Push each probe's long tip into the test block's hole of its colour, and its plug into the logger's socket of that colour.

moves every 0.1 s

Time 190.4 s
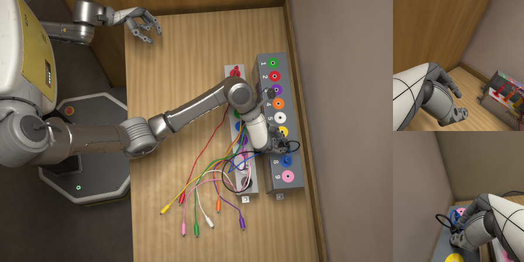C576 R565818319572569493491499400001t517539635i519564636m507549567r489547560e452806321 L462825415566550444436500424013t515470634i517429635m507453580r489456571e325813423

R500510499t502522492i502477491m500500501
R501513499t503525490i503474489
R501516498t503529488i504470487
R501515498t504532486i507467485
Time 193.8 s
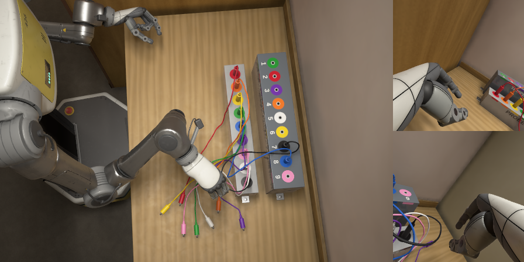C576 R513807283523593472567464435013t515530634i516571635m507547580r489544571e422820286 L462825415566550444436500424013t515470634i517429635m507453580r489456571e325813423

R475518474489488512500
R475520476489488512500
R476523477489488512500
R477525478489488512500
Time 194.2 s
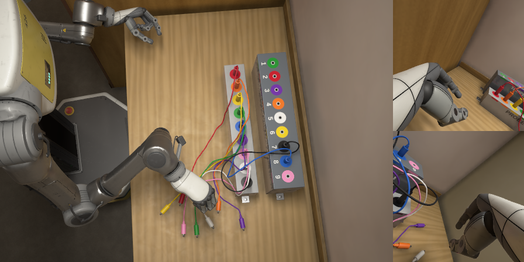C576 R503816273513591460583468454013t515530634i516571635m507547580r489544571e409820272 L462825414566550444436500424013t515470634i517429635m507453580r489456571e325813423

R478526479489488512500
R479528480489488512500e471488468
R481530481488488513500e473487468
R482532483489488513500e475486471
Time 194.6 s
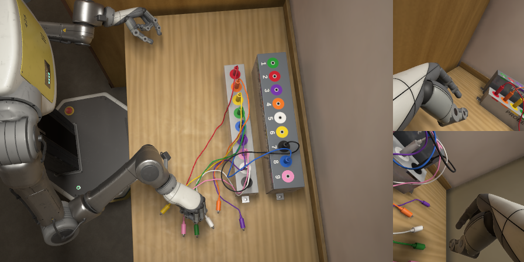C576 R495827264505584447594478474013t515530634i516571635m507547580r489544571e396816259 L462825414566551444436500424013t515470634i517429635m507453580r489456571e326814423

R483534485489488512500e478486475
R485536486489488512500e481487478
R487537489489488512500e487488482
R490538491490489512500e492490485
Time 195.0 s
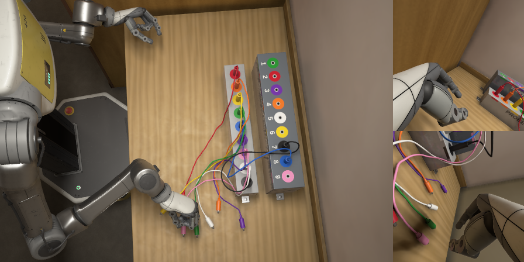C576 R489842258501575434599492493013t515530634i516571635m507547580r489544571e389810250 L462825414566551444436500424013t515470634i517429635m507453580r489456571e326814423

R493535495492491509500e496493491
R496530497495494506500
R498518500497496503500
R499507501
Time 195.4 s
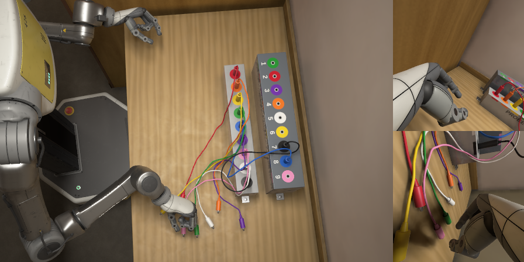C576 R488853256501570429600500501013t515530634i516571635m507547580r489544571e388809248 L462825414566551444436500423013t515470634i517429635m507453580r489456571e326813423

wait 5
R499499501
hold
hold
hold
R499508501
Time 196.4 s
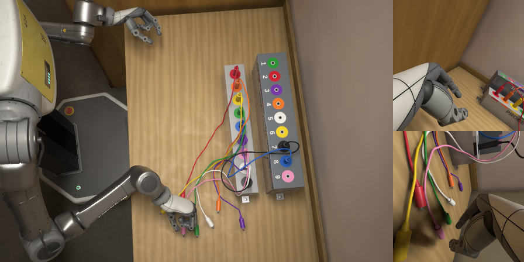C576 R488853257501571429600500501013t515530634i516571635m507547580r489544571e388809248 L462825414566551444436500423013t515470634i517429635m507453580r489456571e326813423

R498517501500501500500
R498520501
R498517501
R499513501501500500500
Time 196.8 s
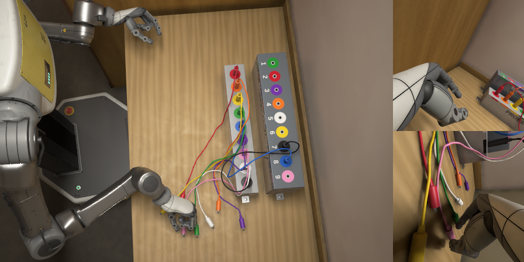C576 R487859257500570429600500500013t515530634i516571635m507547580r489544571e387810250 L462825414566551444436500423013t515470634i517429635m507453580r489456571e326813423

R499509501
hold
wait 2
Ri500498500
Rt501503500i501495500
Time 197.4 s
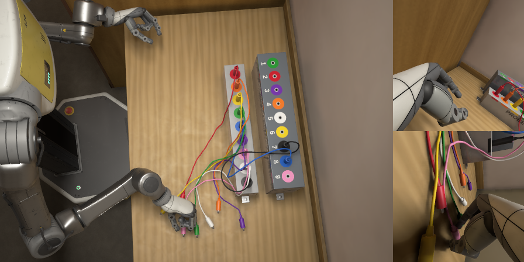C576 R487862257500571430600500500013t515530634i516571635m507547580r489544571e387811251 L462825414566551444436500424013t515470634i517429635m507453580r489456571e326813423

hold
Rt501504501i501494500
Ri501493500
Rt500504500i501492499
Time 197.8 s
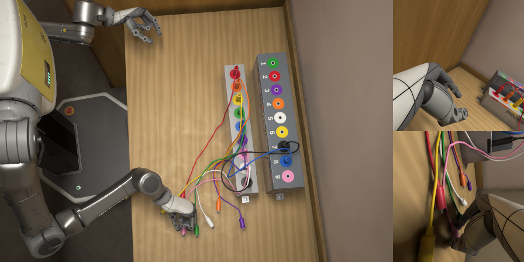C576 R487862257500571430600499500008t516533635i516568636m507547580r489544571e387811251 L462825414566551444436500423013t515470634i517429635m507453580r489456571e326813423

Rt501506500i501491499
R499501500t501506500i501491499
Rt500501499i501495499
Rt501514495i502485494m500500498r500500499
